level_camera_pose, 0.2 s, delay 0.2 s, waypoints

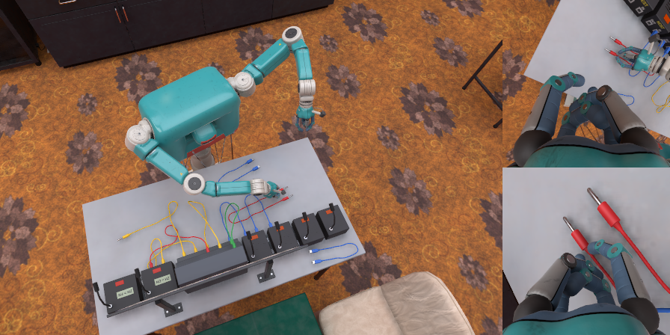R 152 1633 722, 50 83 27, -73 56 -38, 0, tips 0 18 96, 12 0 123, 0 -16 67, -12 0 123. L 272 1370 929, 6 91 -41, 14 -41 -90, 0, tips 0 -18 95, 12 0 123, 0 16 67, -12 0 123. Base. Camera 1659, 1 88 47, 100 -1 0
R538908430550583527427556462000t500500500i500500500m500500500r500500500 L568842482506591459514459410000t500500500i500500500m500500500r500500500 B500500500

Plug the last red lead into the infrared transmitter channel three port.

R538912431550583527427556462000t500505489m500499509 L568842482506591459514458410000t500494489i500500499m500500509r501500499 B499500501
